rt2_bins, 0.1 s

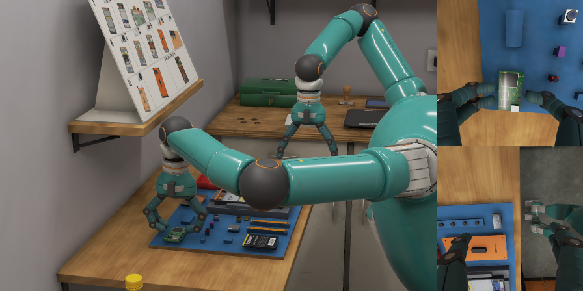R 324 -146 986, 0 1 -100, -100 0 0, 126, tips 0 -75 146, 12 74 147, -12 74 147. L 564 256 923, 4 0 -100, -100 0 -4, 43, tips 0 30 129, 12 -29 131, -12 -30 131. Base. Camera 89 1681 1602, 24 -92 -30, -97 -25 -2

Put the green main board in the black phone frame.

0 128 128 128 128 128 128 0 128 128 128 128 128 128 128 128 128 128 128 126 127 128 128 168 128 128 128 128 128 128 128 128 128 128 128 128
